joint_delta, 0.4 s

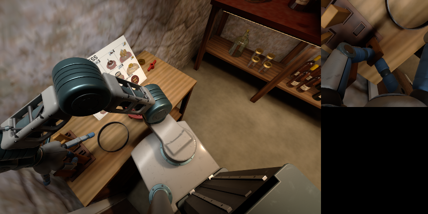R joints -7 -81 30 90 8 67 -118, 258 411 135, 5 -14 -99, -94 -33 0, 5, tips 0 -12 156, 121 0 141, 0 12 156, -120 0 141. Torso joints 585. Base. Camera -5 130 738, 40 -25 -88, -52 -85 0

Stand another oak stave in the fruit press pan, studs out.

R496503491496505513496495t500523485i489500509m500465473r511500509 B500500500
